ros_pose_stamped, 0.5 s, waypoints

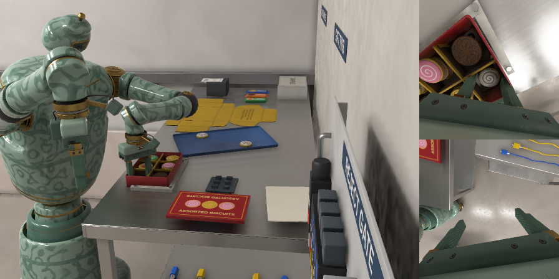R 641 -438 268, 0 1 -100, 71 -70 -1, 110. L 423 -2 25, 0 0 -100, -41 -91 0, 51. Base. Camera 1315 -1041 651, -48 80 -35, 86 50 -3
right_pose: {position: {x: 0.6411, y: -0.4375, z: 0.2684}, orientation: {x: -0.922, y: -0.387, z: -0.001, w: 0.004}}
right_gripper: {position: 0.1100}
left_pose: {position: {x: 0.4233, y: -0.0021, z: 0.0249}, orientation: {x: 0.978, y: -0.210, z: 0.000, w: 0.001}}
left_gripper: {position: 0.0510}
base: {forward: 0.0000, left: 0.0000, turn_left: 0.000}

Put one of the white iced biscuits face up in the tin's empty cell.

right_pose: {position: {x: 0.6411, y: -0.4374, z: 0.2686}, orientation: {x: -0.922, y: -0.387, z: -0.002, w: 0.004}}
left_pose: {position: {x: 0.4228, y: 0.0167, z: 0.0684}, orientation: {x: 0.978, y: -0.209, z: 0.001, w: -0.001}}
left_gripper: {position: 0.0509}
base: {forward: -0.0001, left: 0.0000, turn_left: 0.000}
